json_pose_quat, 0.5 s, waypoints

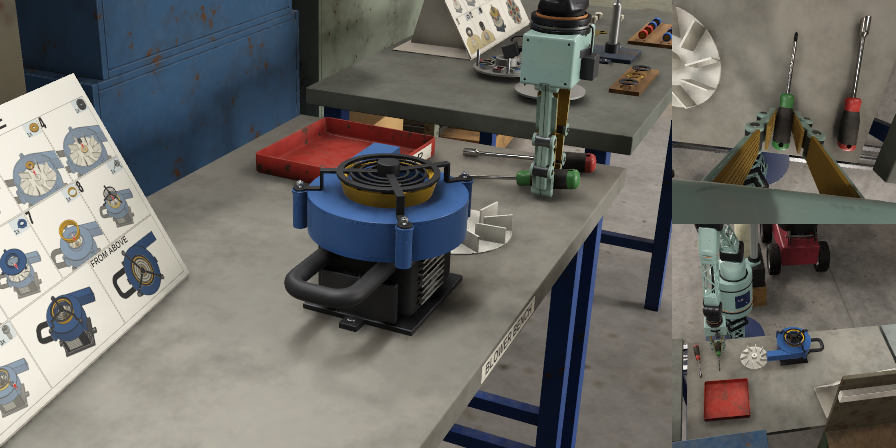R 436 -386 30, -1 0 -100, -49 -87 0, 32. Base. Camera 817 1106 603, -3 -92 -40, -100 3 0
{"arm": {"position": [0.436, -0.386, 0.030], "rotation": [0.000, 0.968, -0.253, -0.003], "gripper": 0.032}, "base": [0.000, 0.000, 0.000]}

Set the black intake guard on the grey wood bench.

{"arm": {"position": [0.436, -0.386, 0.041], "rotation": [0.000, 0.968, -0.253, -0.004], "gripper": 0.044}}
